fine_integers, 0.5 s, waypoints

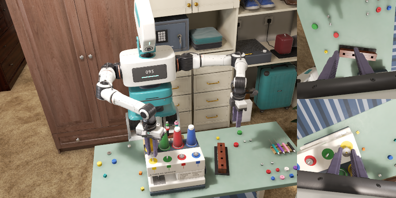R 578 -55 256, -1 0 -100, -50 -86 0, 24. L 400 448 233, 0 0 -100, 100 -1 0, 45. Base. Camera 1663 -105 1270, -84 5 -54, 11 99 -9
57785,-5540,25619,30308,-8196,-96,2441,40036,44763,23284,-22277,-22129,-44,4540,0,0,0

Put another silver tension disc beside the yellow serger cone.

57879,-5615,24558,30323,-8208,-87,1840,40020,44758,23289,-22273,-22128,-46,4540,3,-2,0
